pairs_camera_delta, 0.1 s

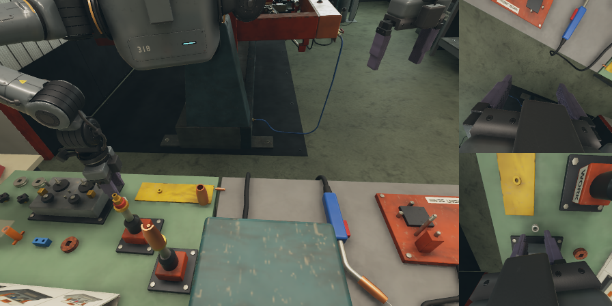R -329 102 680, 6 72 69, 12 68 -72, 36. L 378 -213 536, 6 72 69, -98 16 -8, 94. Base. Camera 1451, -6 -72 -69

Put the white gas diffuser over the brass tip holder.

R: position x=+0 y=+13 z=+13 rotation rx=-0.1 ry=+0.0 rz=+0.0 | L: position x=+0 y=+0 z=+0 | base forward=+0 left=+0 turn_left=+0.0
